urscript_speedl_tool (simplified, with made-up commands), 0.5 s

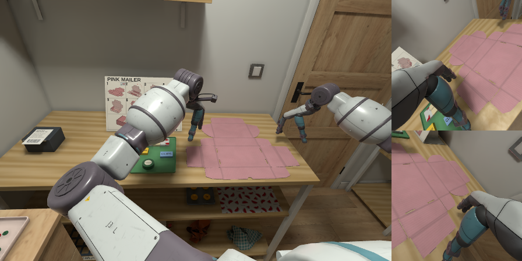R 512 545 800, 12 97 -21, -48 24 84, 119, tips 21 -14 152, 30 130 154, 6 130 155. L 24 488 710, -6 98 -20, -25 -21 -95, 119, tips 22 14 152, 30 -130 154, 6 -130 154. Base. Camera 649, 3 56 83, 100 -6 0

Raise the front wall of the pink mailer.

right: speedl(in_tool([-0.005, 0.005, 0.032, 0.03, -0.01, 0.00]), a=5)
right: rq_move(0)
right: set_thumb([0.000, 0.000, 0.000])
right: set_index([0.000, 0.000, 0.000])
right: set_middle([0.000, 0.000, 0.000])
left: speedl(in_tool([-0.052, -0.108, 0.114, -0.11, -0.03, 0.20]), a=5)
left: rq_move(0)
left: set_thumb([0.000, 0.000, 0.000])
left: set_index([0.000, 0.000, 0.000])
left: set_middle([0.000, 0.000, 0.000])
set_base([0.000, 0.000, 0.000])
